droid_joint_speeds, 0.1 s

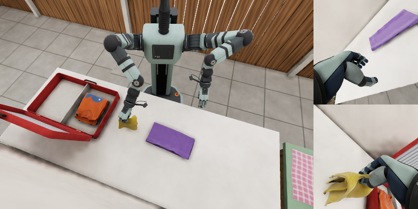R joints 133 12 34 102 57 8 23, 575 -213 151, 11 -6 -99, 83 -54 13, 3, tips 3 24 104, 18 37 104, 5 41 107, -11 39 103. L joints 146 55 43 137 60 14 -16, 431 242 164, 0 0 -100, -100 0 0, 50, tips 12 -8 104, 18 -71 105, 3 -71 105, -11 -71 102. Torso joints 687. Base. Camera 968 -15 1082, -48 -2 -87, -3 100 0

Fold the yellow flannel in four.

[-0.33, -0.37, -0.07, -0.86, 0.14, -0.35, -0.04, 1.00, 0.000, 0.000, 0.000, 0.000, 0.000, 0.000, 0.000, 0.000, 0.000, 0.000, 0.000, 0.000, 0.00, 0.00, 0.00, 0.01, 0.00, 0.00, 0.00, 0.38, 0.000, 0.000, 0.000, 0.000, 0.000, 0.000, 0.000, 0.000, 0.000, 0.000, 0.000, 0.000, 0.000, 0.000, 0.000, 0.00]
